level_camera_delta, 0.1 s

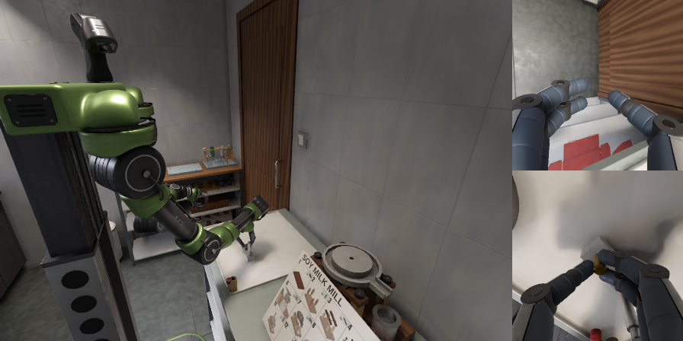R -59 752 954, 1 100 0, 97 -1 -23, 2, tips 0 -11 145, 12 9 147, -12 8 147. L -344 734 1344, 30 80 51, 84 -48 25, 22, tips 0 20 145, 12 -19 146, -12 -18 147. Base. Camera 805, 0 36 93, 100 1 0

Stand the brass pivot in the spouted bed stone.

R501488500500500500498t500505498i500495498m500496499 L500500500500500500501t500500500i500500500m500500500 B500500500
